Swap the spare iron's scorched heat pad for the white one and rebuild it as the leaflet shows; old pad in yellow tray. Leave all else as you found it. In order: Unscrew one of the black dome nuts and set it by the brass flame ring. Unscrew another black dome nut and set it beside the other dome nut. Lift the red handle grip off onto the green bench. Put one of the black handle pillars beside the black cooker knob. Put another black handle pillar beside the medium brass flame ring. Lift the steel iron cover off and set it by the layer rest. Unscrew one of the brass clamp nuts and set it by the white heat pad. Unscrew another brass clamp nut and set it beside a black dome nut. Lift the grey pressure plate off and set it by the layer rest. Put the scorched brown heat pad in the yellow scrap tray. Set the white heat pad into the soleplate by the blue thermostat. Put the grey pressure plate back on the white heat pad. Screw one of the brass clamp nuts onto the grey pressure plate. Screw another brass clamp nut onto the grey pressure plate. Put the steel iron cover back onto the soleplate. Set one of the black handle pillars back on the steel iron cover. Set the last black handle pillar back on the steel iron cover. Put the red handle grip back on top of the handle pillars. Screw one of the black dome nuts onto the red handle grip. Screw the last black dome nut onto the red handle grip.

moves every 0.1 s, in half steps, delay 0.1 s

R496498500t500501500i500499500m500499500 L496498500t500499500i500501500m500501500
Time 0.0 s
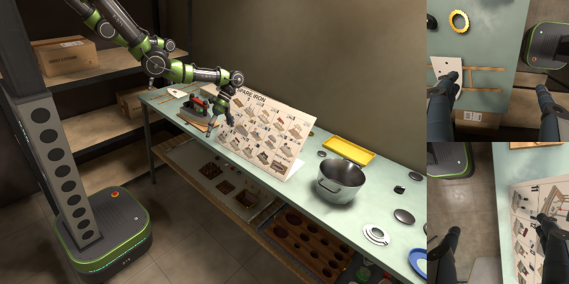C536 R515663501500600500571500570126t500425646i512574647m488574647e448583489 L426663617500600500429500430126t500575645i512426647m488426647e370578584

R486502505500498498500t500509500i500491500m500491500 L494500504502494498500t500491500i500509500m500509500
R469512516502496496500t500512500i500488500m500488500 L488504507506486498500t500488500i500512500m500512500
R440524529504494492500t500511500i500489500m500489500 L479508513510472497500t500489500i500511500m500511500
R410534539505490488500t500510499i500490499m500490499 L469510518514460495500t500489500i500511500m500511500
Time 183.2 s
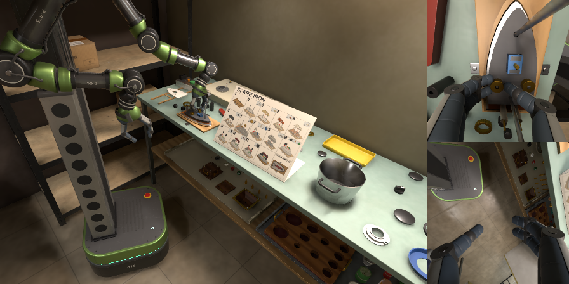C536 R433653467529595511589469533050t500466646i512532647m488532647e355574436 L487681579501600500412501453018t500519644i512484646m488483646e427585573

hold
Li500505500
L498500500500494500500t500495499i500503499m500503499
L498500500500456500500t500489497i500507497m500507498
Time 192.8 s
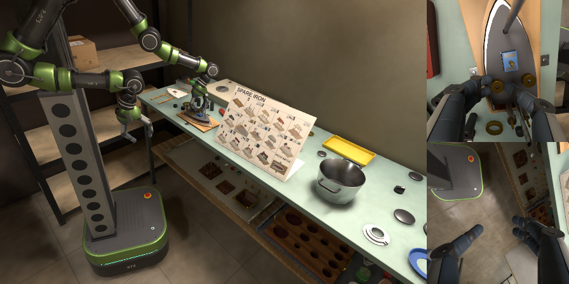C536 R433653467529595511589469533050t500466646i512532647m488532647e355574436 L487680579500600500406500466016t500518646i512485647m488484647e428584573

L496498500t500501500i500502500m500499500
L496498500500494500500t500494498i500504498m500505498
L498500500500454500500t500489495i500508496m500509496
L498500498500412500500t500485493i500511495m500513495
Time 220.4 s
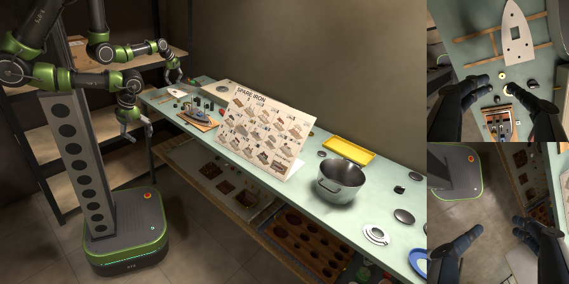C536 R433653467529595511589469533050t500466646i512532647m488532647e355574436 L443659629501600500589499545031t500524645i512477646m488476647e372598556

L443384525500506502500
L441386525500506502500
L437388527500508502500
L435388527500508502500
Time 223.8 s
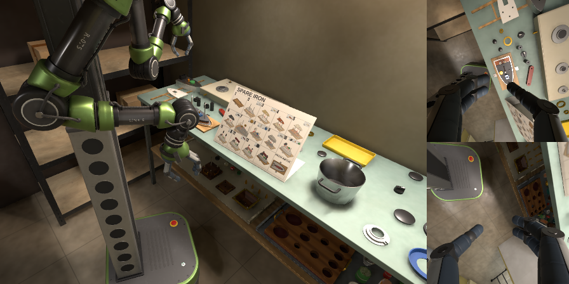C536 R487653410529595511589469533050t500466646i512532647m488532647e409574380 L465604585500600500594500533030t500524645i512477646m488476647e434598511

B526446500
B524450500
B521455500
B518462500
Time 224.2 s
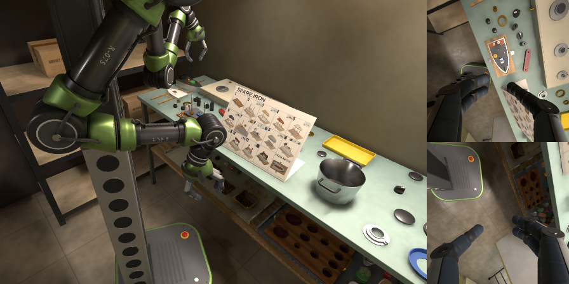C536 R507653389529595511589469533050t500466646i512532647m488532647e430574357 L486604564500600500594500533030t500524645i512477646m488476647e456598489

B514469500
B511477500
B507484500
B504492500
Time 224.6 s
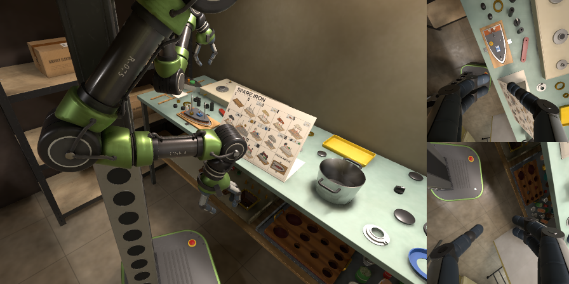C536 R517654379529595511589469533050t500466646i512532647m488532647e439574349 L495604554500600500594500533030t500524645i512477646m488476647e464598480

hold
hold
hold
L498500500500502500500
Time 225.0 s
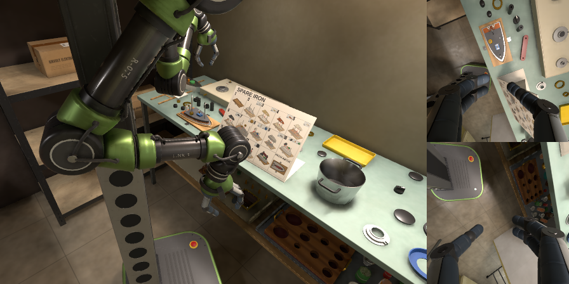C536 R517653379529595511589469533050t500466646i512532647m488532647e439574348 L495604554500600500594500533030t500524645i512477646m488476647e464598480

hold
hold
hold
hold
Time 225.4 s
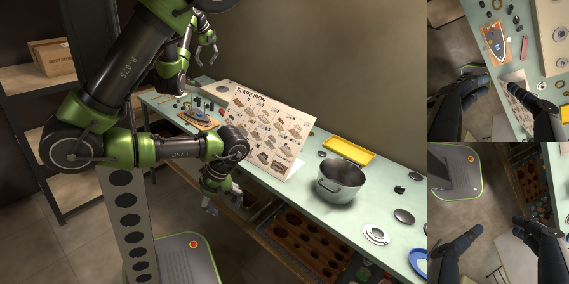C536 R517653378529595511589469533050t500466646i512532647m488532647e439574348 L495604554500600500595500533030t500524645i512477646m488476647e464598480

hold
hold
R500504500 L500504500
R500514498e500514500 L500514498e500514500
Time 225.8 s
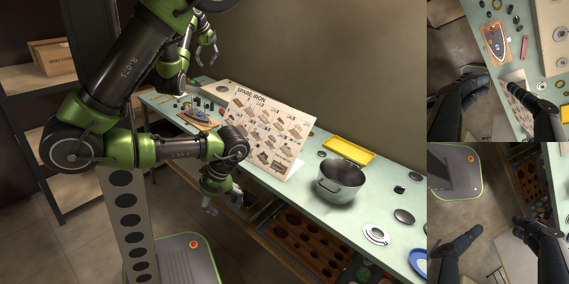C536 R517653379529595511589469533050t500466646i512532647m488532647e439574348 L495604554500600500595500533030t500524645i512477646m488476647e464598480

R500528498e500528500 L500528498e500530500
R500542498e500544500 L500542498e500544500
R500554500e502550500 L500552500e500550496
R500560500e502552500 L500560500e498550494
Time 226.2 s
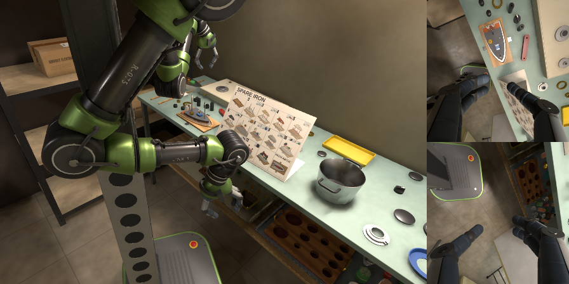C536 R517659378529595511589469533050t500466646i512532647m488532647e439580348 L495610554500600500595500533030t500524645i512477646m488476647e464604479

R500558500e502552500 L500558498e498550496
R500552500e500552500 L500552498e500552498
R500554498e500552500 L500552498e500552500
R500554498e500552500 L500552500e500552500
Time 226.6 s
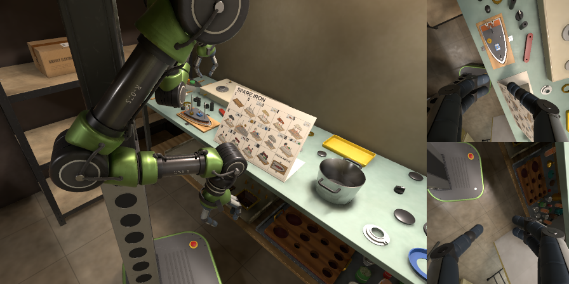C536 R517669379529595511589469533050t500466646i512532647m488532647e439589348 L495620554500600500595500533030t500524645i512477646m488476647e464613479

R500552498e500552500 L500550500e500552502
R500552500e500552500 L500552500e500552500
R500550500e500552500 L500550500e500552500
R500550500e500552500 L500550500e500552500
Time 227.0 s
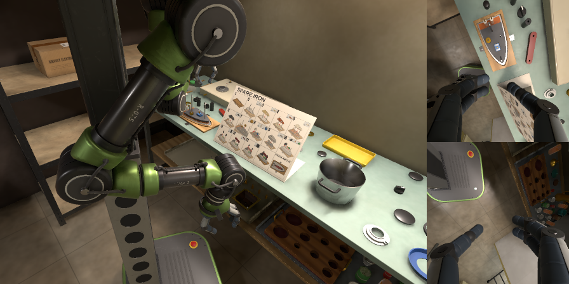C536 R517678378529595511589469533050t500466646i512532647m488532647e439598348 L495629554500600500595500533030t500524645i512477646m488476647e464622479

R500550500e500552500 L500548498e500552502
R500550500e500552500 L500550498e500552502
R500550498e500552500 L500550498e500552500
R500548498e498550500 L500548500e500552502
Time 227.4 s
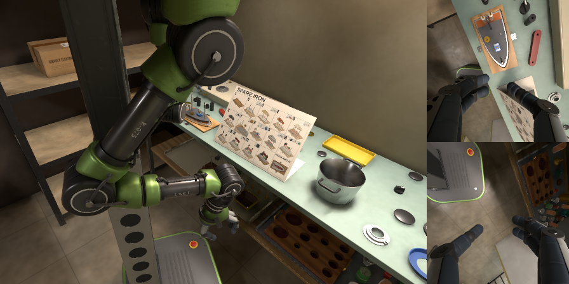C536 R517686379529595511589469533050t500466646i512532647m488532647e439605348 L495637554500600500595500533030t500524645i512477646m488476647e464629479

R500540498e498548500 L500538500e502550508
R500526500e498536498 L500526500e502538508
R500512500
hold
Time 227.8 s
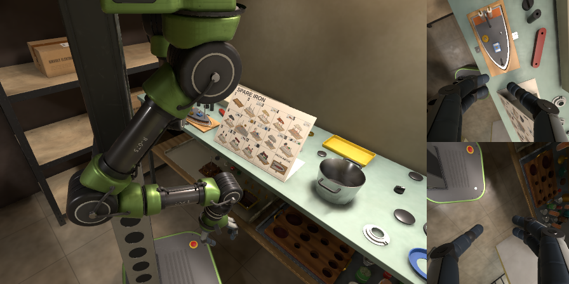C536 R517694379529595511589469533050t500466646i512532647m488532647e439614348 L495644554500600500595500533030t500524645i512477646m488476647e464639480

hold
L490508507
L477518519500502500500
L460532534500504500500
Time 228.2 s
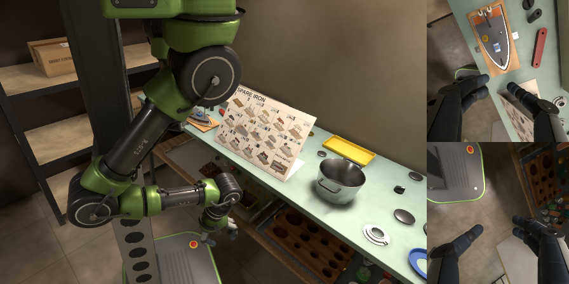C536 R517694378529595511589469533050t500466646i512532647m488532647e439614348 L495645554500600500595500533030t500524645i512477646m488476647e464639480

L445548547500506500500
L437562555500508500500
L435572559
L443578551502506500500
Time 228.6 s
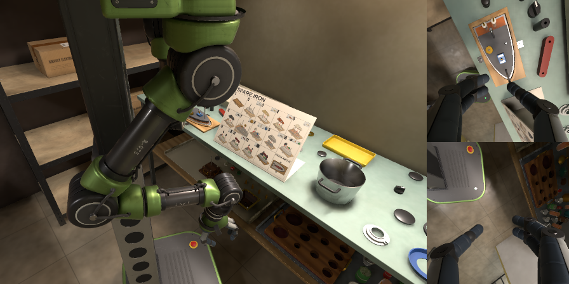C536 R517694379529595511589469533050t500466646i512532647m488532647e439614348 L485654563500600499596500529030t500524645i512477646m488476647e464638483

L456578540502504500500
L473566523
L485548511
L494528502
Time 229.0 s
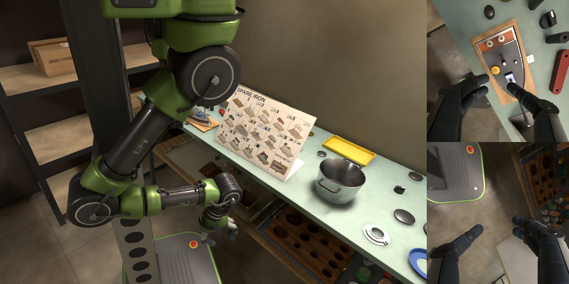C536 R517694379529595511589469533050t500466646i512532647m488532647e439614348 L478667570500600500596500527030t500524645i512477646m488476647e463638483

hold
hold
hold
hold
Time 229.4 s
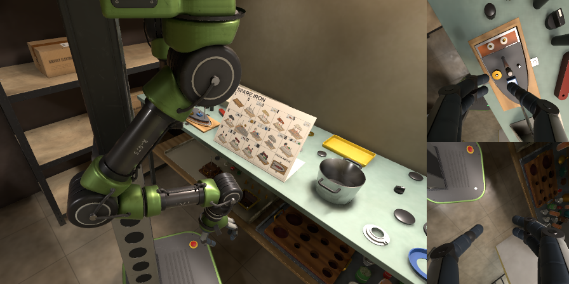C536 R517694379529595511589469533050t500466646i512532647m488532647e439614348 L477669570500600500596500527030t500524645i512477646m488476647e463638483

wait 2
L500514500
L500528500
L498546500
L498550500t500496500i500504500m500504500
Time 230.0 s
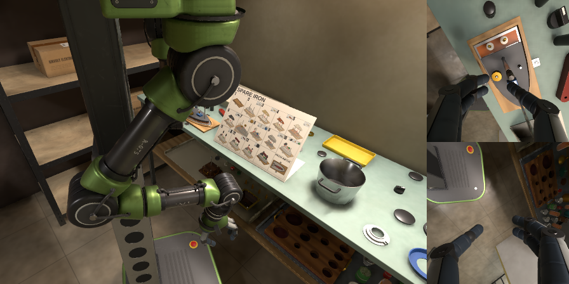C536 R517694379529595511589469533050t500466646i512532647m488532647e439614348 L477673570500600500596500527030t500524645i512477646m488476647e463638482

L498548500t500495500i500505500m500505500
L500536500t500495500m500505500
L500520500t500495500i500505500m500505500
Lt500495500i500505500m500505500
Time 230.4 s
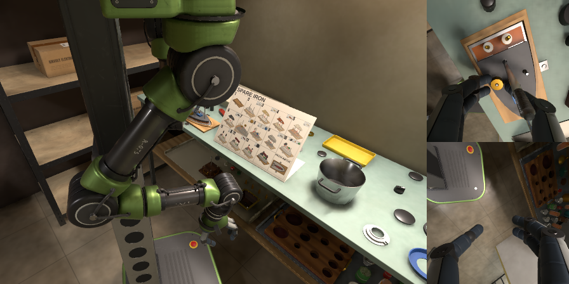C536 R517694379529595511589469533050t500466646i512532647m488532647e439614348 L477680570500600500596500527020t500519645i512482646m488481647e463639481

Lt500495500i500505500m500505500
Lt500495500i500505500m500505500
Lt500499500i500501500m500501500
Lt500496498i500503499m500503499
Lt500492496i500506497m500505497
Lt500489496i500508497m500507497
Lt500490496i500507497
Lm500507498
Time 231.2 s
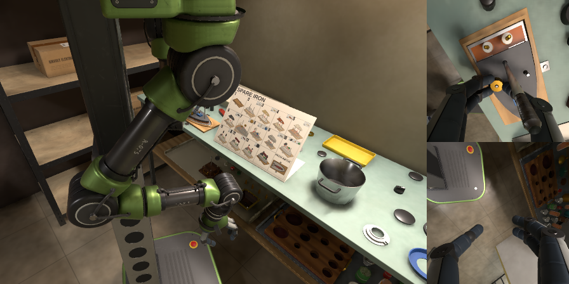C536 R517694379529595511589469533050t500466646i512532647m488532647e439614348 L477681570500600500596500527012t500515645i512486646m488486646e463639480

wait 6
L498498498500466500500t500486494i500511496m500510496
L498498500500430500500t500484493i500513495m500512495
L498498500500404500500
L498496500500398500500t500484493
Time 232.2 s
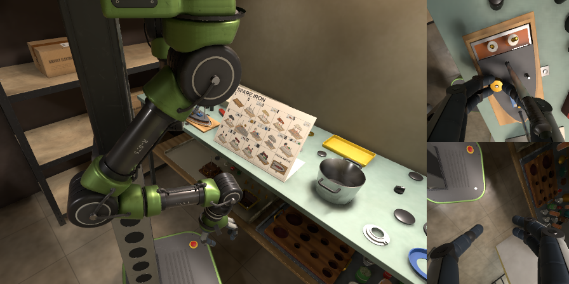C536 R517694379529595510589469533050t500466646i512532647m488532647e439614348 L477681570500600499587500549011t500515645i512487646m488487646e464639476

L498496500500396500500
L498496500502402500500t500488495i500509497m500508497
L498496500502430500500t500496498i500503499m500503499
L500496498502470500500t500501500i500499500m500499500
